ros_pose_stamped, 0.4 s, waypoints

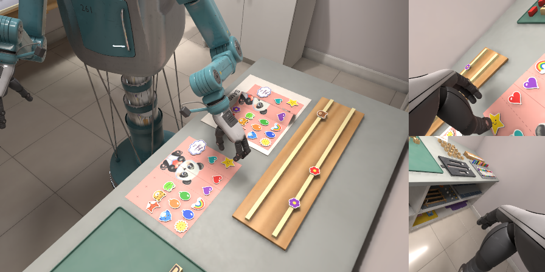R 456 -121 171, 0 0 -100, 100 0 0, 96, tips 15 -12 123, 21 106 124, 4 106 125. L 329 484 74, 0 -1 -100, -36 -93 1, 40, tips 15 -20 124, 21 -74 125, 4 -75 125. Base. Camera 915 604 781, -65 -22 -73, -32 95 0
right_pose: {position: {x: 0.4565, y: -0.1213, z: 0.1710}, orientation: {x: -0.707, y: -0.707, z: 0.000, w: 0.000}}
right_gripper: {position: 0.0960}
right_thumb: {thumb_x: 0.0150, thumb_y: -0.0120, thumb_z: 0.1231}
right_index: {index_x: 0.0212, index_y: 0.1056, index_z: 0.1243}
right_middle: {middle_x: 0.0040, middle_y: 0.1063, middle_z: 0.1253}
left_pose: {position: {x: 0.3288, y: 0.4836, z: 0.0744}, orientation: {x: 0.983, y: -0.185, z: -0.001, w: 0.005}}
left_gripper: {position: 0.0401}
left_thumb: {thumb_x: 0.0147, thumb_y: -0.0195, thumb_z: 0.1243}
left_index: {index_x: 0.0212, index_y: -0.0745, index_z: 0.1254}
left_middle: {middle_x: 0.0044, middle_y: -0.0748, middle_z: 0.1249}
base: {forward: 0.0000, left: 0.0000, turn_left: 0.000}

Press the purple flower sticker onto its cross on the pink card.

right_pose: {position: {x: 0.4567, y: -0.1212, z: 0.1708}, orientation: {x: -0.707, y: -0.707, z: 0.000, w: 0.000}}
left_pose: {position: {x: 0.3868, y: 0.6297, z: 0.0685}, orientation: {x: 0.984, y: -0.180, z: 0.001, w: -0.002}}
left_gripper: {position: 0.0409}
left_thumb: {thumb_x: 0.0143, thumb_y: -0.0188, thumb_z: 0.1245}
left_index: {index_x: 0.0212, index_y: -0.0754, index_z: 0.1254}
left_middle: {middle_x: 0.0044, middle_y: -0.0753, middle_z: 0.1249}
base: {forward: 0.0001, left: 0.0000, turn_left: 0.000}
